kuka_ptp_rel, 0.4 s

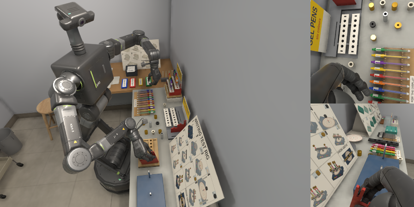R joints 44 48 -84 118 0 -98 155, 432 -245 107, 55 12 -82, 32 -94 8, 1, tips 15 38 124, 24 55 125, 6 53 126, -10 42 56, -22 42 51. L joints 77 73 -85 128 85 -85 25, 273 289 223, -53 26 -80, -69 42 59, 12, tips 15 -33 124, 24 -60 126, 6 -60 125, -9 -40 66, -21 -39 60. Torso joints 384. Base. Camera 599 -689 928, -21 71 -67, 97 25 -4

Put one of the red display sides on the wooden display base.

R: PTP_REL {A1 0.88, A2 -1.20, A3 0.60, A4 -1.21, A5 3.71, A6 -1.48, A7 -3.34}
R: GRIP(0.2)
L: GRIP(11.9)
